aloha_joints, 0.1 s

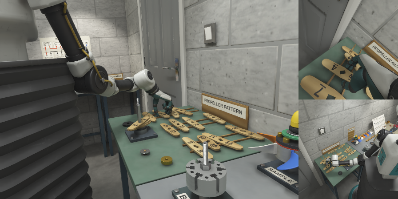R joints 21 -3 63 -27 -54 50, 556 -255 18, 4 6 -100, 79 -62 -1, 42, tips 15 18 124, 24 75 125, 6 75 125, -10 40 66, -22 39 59. Torso joints 460. Base. Camera -356 -632 322, 88 43 -22, 42 -90 -7
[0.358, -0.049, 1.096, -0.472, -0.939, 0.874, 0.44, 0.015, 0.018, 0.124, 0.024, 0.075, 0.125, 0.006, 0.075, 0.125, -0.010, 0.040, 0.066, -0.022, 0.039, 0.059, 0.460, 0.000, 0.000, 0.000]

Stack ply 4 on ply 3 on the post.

[0.360, -0.050, 1.086, -0.476, -0.932, 0.879, 0.35, 0.015, 0.023, 0.124, 0.024, 0.071, 0.125, 0.006, 0.072, 0.125, -0.010, 0.040, 0.066, -0.022, 0.039, 0.060, 0.460, 0.000, 0.000, 0.000]
